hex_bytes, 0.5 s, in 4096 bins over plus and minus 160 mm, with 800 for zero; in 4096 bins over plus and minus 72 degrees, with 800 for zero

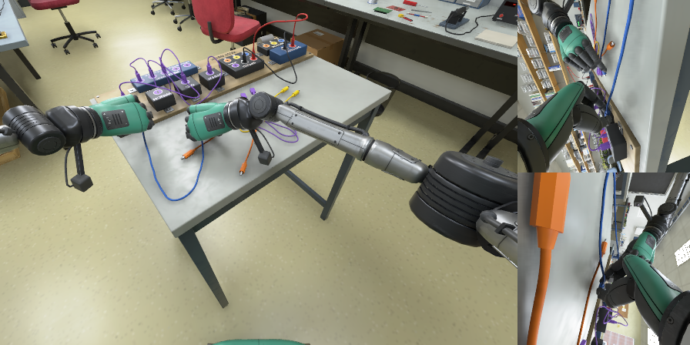R -154 384 463, -43 56 70, -87 -5 -49, 1, tips 15 36 123, 16 59 124, 7 45 64, -10 42 56, -22 41 51. L -282 356 457, -19 56 81, -97 4 -25, 1, tips 15 -35 124, 16 -57 126, 7 -44 64, -10 -42 57, -22 -41 52. Base. Head 0 40. Camera 402, 0 77 64, 100 0 0

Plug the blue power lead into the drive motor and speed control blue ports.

4C661D4CB97A8F895BFFF7F98197F47F87D77F68008008008008008008008008005CA63C5DE7AC9467B4FFD7EC7F57F8800800800800800800800800800800800800800800800800800
